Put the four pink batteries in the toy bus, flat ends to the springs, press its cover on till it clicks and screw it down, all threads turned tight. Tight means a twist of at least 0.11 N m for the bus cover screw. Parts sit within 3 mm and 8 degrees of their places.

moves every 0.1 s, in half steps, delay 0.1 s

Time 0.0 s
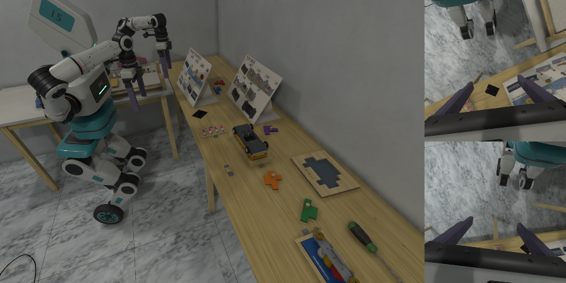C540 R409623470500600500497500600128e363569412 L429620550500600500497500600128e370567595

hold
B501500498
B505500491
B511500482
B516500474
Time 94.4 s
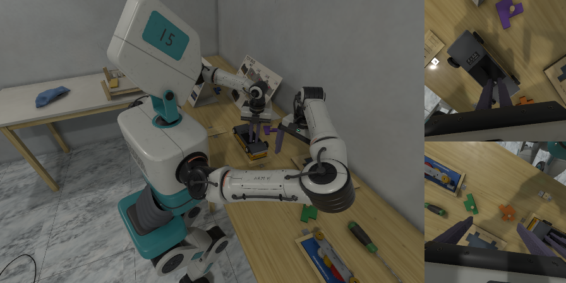C540 R568646389500600500439500579128e553586316 L542668447500600500599500485015e476594484

L500500500500440500500
L502500500500474500500
L500500500500492500500
hold
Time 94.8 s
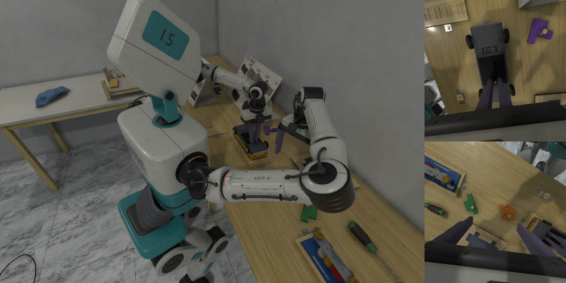C540 R568646389500600500439500579128e553586316 L542668446500600500595500532009e476591482

hold
hold
hold
L500500500500518500500
L500500500500542500500
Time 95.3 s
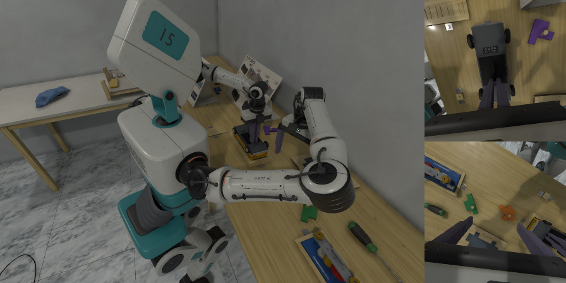C540 R568646389500600500439500579128e553586316 L542668446500600500594500533008e476591482

L500500500500574500500
L500500500500600500500
L500500500500612500500
L500500500500614500500
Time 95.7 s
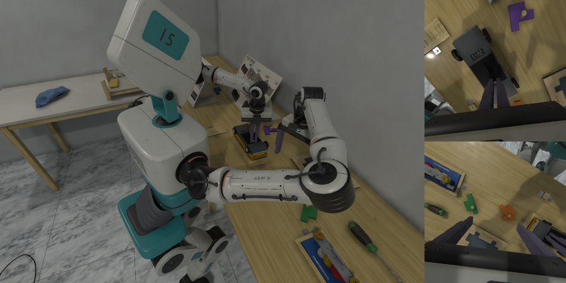C540 R568646389500600500439500579128e553586316 L542668446500600500598500481008e476594484

L500500500500614500500
L500500500500614500500
L500500500500616500500
L500500500500616500500
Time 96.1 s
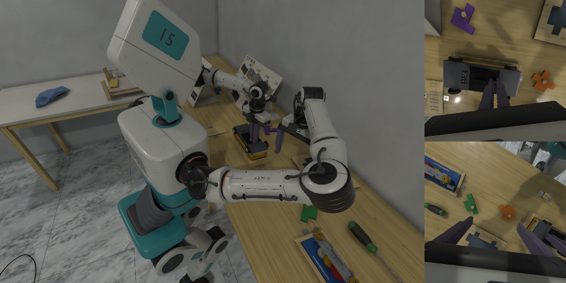C540 R568646389500600500439500579128e553586316 L542668446500600500550500413008e477598485

L500500500500614500500
L500500500500614500500
L500500500500616500500
L500500500500616500500
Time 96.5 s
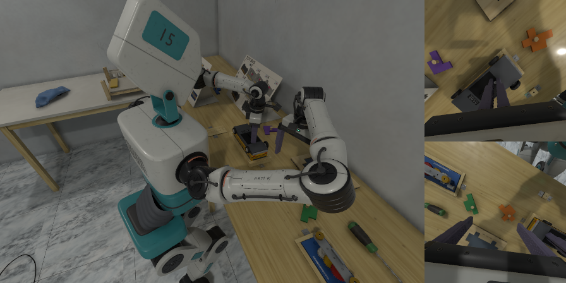C540 R568646389500600500439500579128e553586316 L542668446500600500465500406008e478602486

L500500500500614500500
L500500500500614500500
L500500500500614500500
L500500502500616500500e502504500
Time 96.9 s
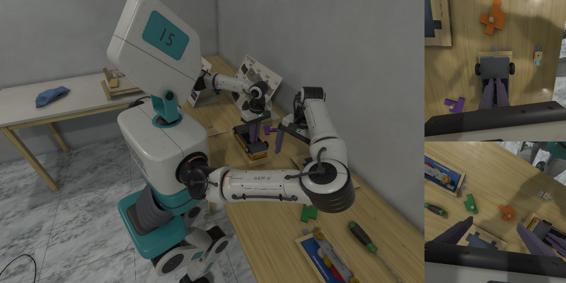C540 R568646389500600500439500579128e553586316 L542668446500600500406500467008e478605486

L500500502500616500500
L500500500500614500500
L500500500502614500500
L500500500502616500500
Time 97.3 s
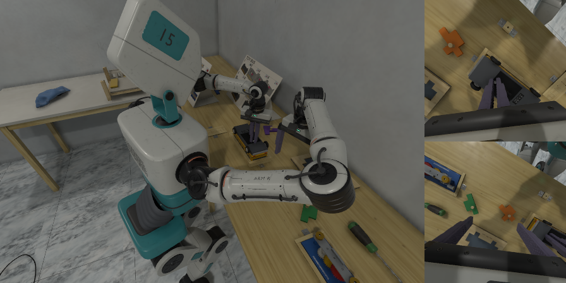C540 R568646389500600500439500579128e553586316 L542668446500600500414500551008e478606487

L500498500500616500500
L500498500500614500500
L500498500500606500500
L500498500502594500510
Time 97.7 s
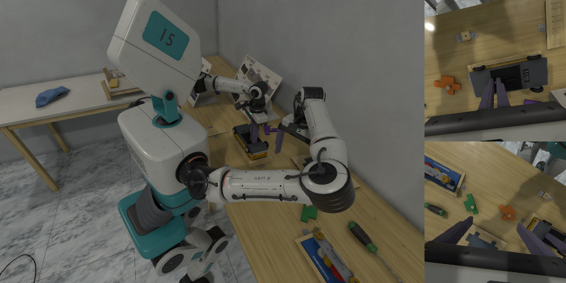C540 R568646389500600500439500579128e553586316 L542668446500600500483500599008e479608487

L500498500502562500507
L500498500500526500500
L500498500500508500500
hold
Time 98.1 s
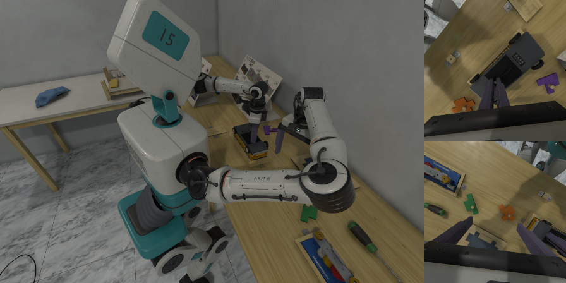C540 R568646389500600500439500579128e553586316 L542668446500600500531500595008e479609487

L500500500
hold
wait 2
L500500500500480500500
L500500500500458500500
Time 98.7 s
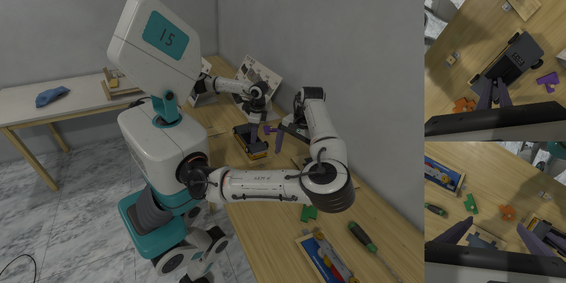C540 R568646389500600500439500579128e553586316 L542668447500600500530500595015e479609487

L500500500500428500500
L500500500500400500500
L500500500500388500500
L500500500498386500500
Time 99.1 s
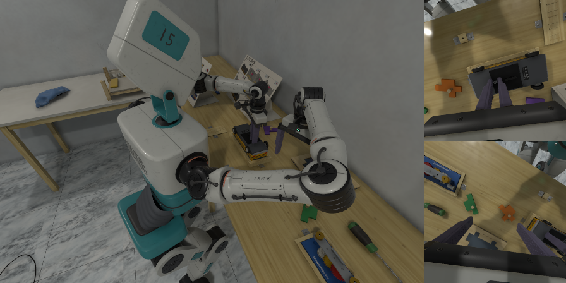C540 R568646389500600500439500579128e553586316 L542668447500600500469500595015e479608487

L500500500498384500500e496486500
L500500500500384500500
L500500500500386500500
L500500500500386500500
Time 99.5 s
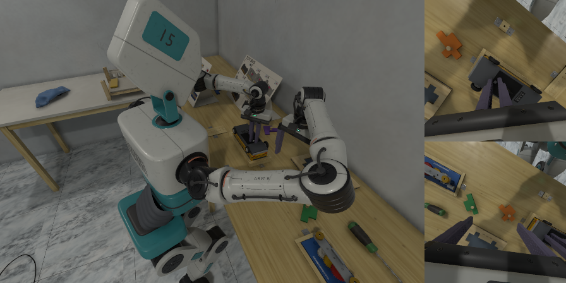C540 R568646389500600500439500579128e553587316 L542668446500600500407500538015e478606486

L500500500500384500500
L500500500500384500500
L500500500500386500500
L500500500500386500500
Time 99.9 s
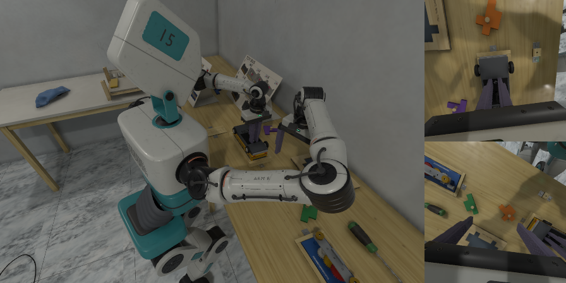C540 R568646389500600500439500579128e553587316 L542668447500600500412500453015e478604486

L500500500500386498500
L500500500500384498500
L500500500500384500500
L500500500498386500500
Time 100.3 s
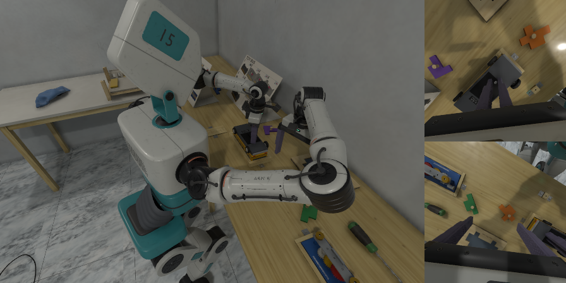C540 R568646389500600500439500579128e553587316 L542668447500600500479500402015e478602486

L500500500500386500500e496480496
L500498500500384500500
L500498500500384500500
L500500500500386500500
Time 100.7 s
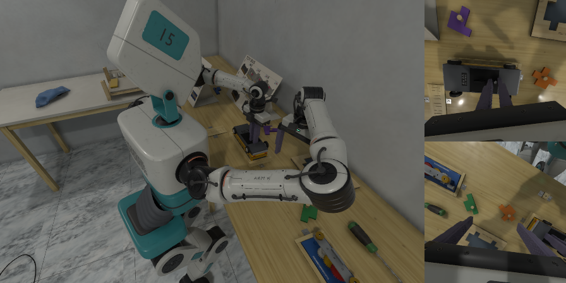C540 R568646389500600500439500579128e553586316 L542668447500600500562500421015e477598485

L500500500500386500500
L500500498500386500500
L500500500500388500500
L500500500500396500485
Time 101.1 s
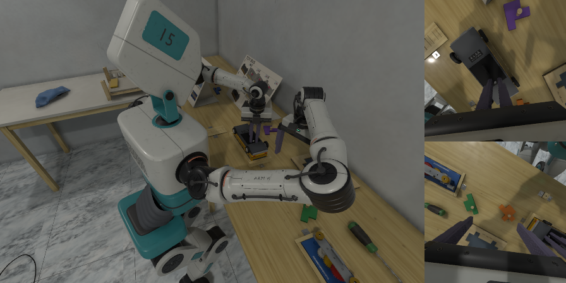C540 R568646389500600500439500579128e553586316 L542668446500600500600500496015e477594484

L500500500498428500500
L500500500500464500500
L500500500500486500500
hold
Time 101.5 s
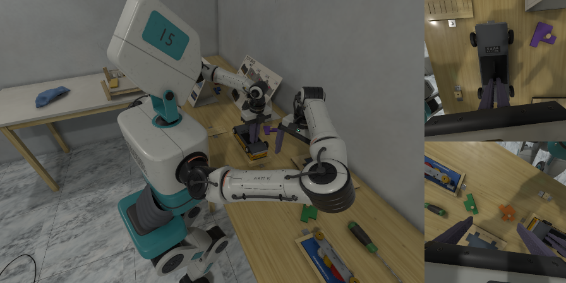C540 R568646389500600500439500579128e553586316 L542668446500600500591500541008e476592483

hold
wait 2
L500500500500518500500
L500500500500542500500
L500500500500572500500
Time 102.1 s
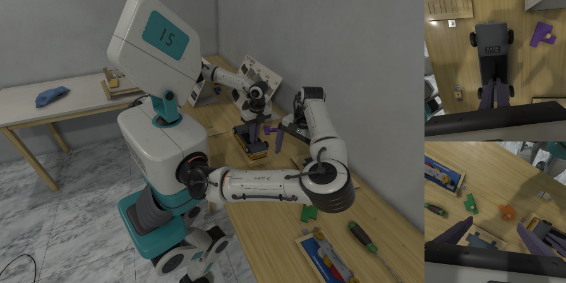C540 R568646389500600500439500579128e553586316 L542668446500600500593500536008e476592483

L500500500500600500500
L500500500500612500500
L500500500500614500500
L500500500500614500500
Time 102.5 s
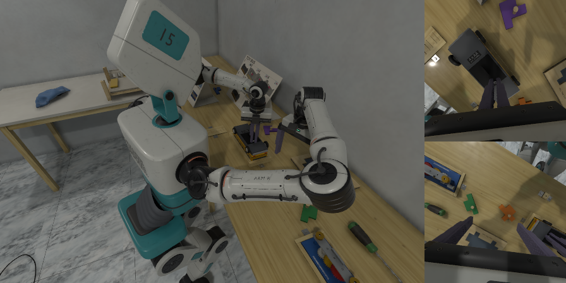C540 R568646389500600500439500579128e553586316 L542668446500600500595500469008e477596484

L500500500500614500500
L500500500500616500500
L500500500500616500500
L500500500500614500500e498508504
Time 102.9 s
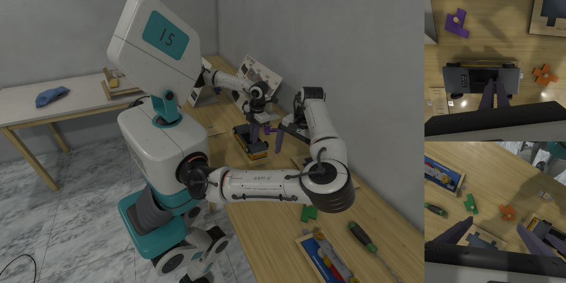C540 R568646389500600500439500579128e553586316 L542668446500600500537500407008e477599485

L500500500500614500500
L500500500500616500500
L500500500500616500500
L500500502500614500500
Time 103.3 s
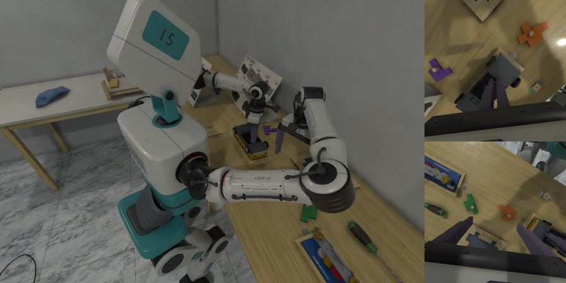C540 R568646389500600500439500579128e553586316 L542668447500600500453500412008e478602486

L500500502500614500500
L500500502500614500500
L500500502500614500500
L500500502500616500500
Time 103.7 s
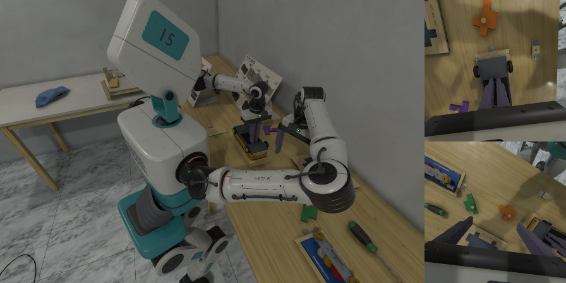C540 R568646389500600500439500579128e553586316 L542668447500600500402500479008e478605486

L500500502500616500500
L500498502500614500500
L500498502502614500500
L500500500502616500500
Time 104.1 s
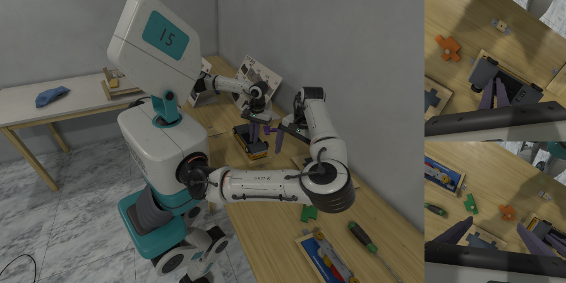C540 R568646389500600500439500579128e553586316 L542668447500600499421500562008e478607487

L500500500502614500500
L500498500500612500500
L500498502500604500510
L500498502500572500507
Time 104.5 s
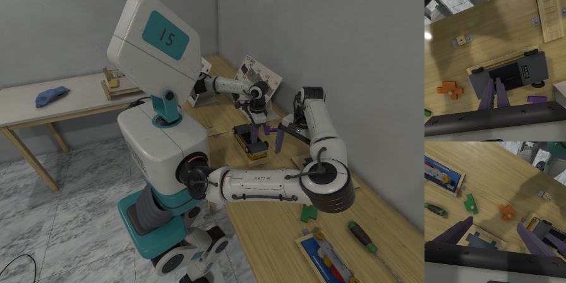C540 R568646389500600500439500579128e553586316 L542668446500600500496500600008e479609487

L500498500502538500500
L500500500502514500500
L500500500500504500500
hold
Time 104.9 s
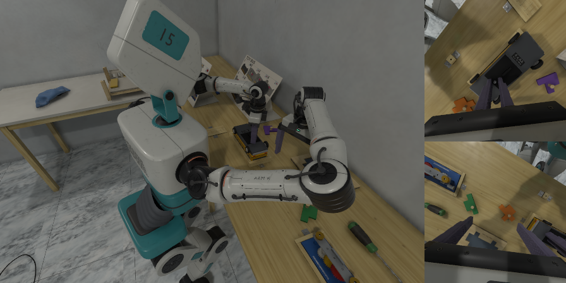C540 R568646389500600500439500579128e553586316 L542668447500600500531500595017e479609487

hold
hold
hold
R500488500 L500488500
R502476498500502500500 L498470500
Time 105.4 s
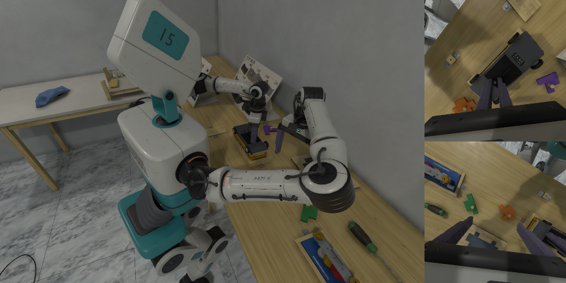C540 R568645389500600500439500579128e553586316 L542667447500600500531500595015e479609487

R507480493496512498500 L490442501
R516492482489528495460 L479420506
R538498459483550490460 L448418516
R559498435478570484460e492488501 L416432524e445462551
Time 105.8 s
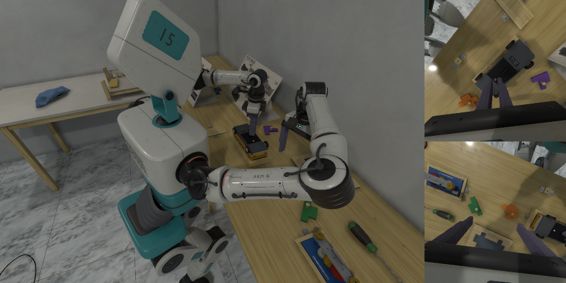C540 R571643386502600494452506587128e552585317 L538654448500600500531500595015e477604487

R573498421478578480500e492488499 L397460532
R581498414477576476460e494492499 L387486533
R584498412478576470469e502502498 L387500533e411486565
R584502410480576466500e508516497 L393502532e411482552
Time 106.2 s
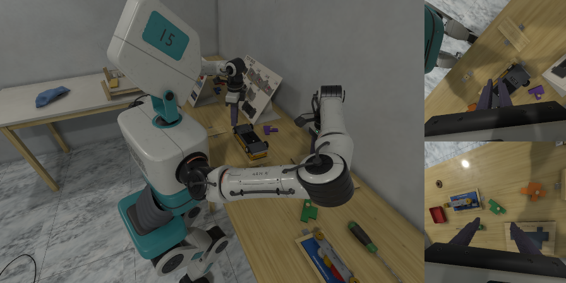C540 R587642369508596475509524597088e551583317 L516647454501600500531500595015e463599500

R582518410482574462500 L410500526
R582538412481572458500 L434502518
R583560414483570456500e520540498 L461502511
R577576419485566453500e528560497 L481502506
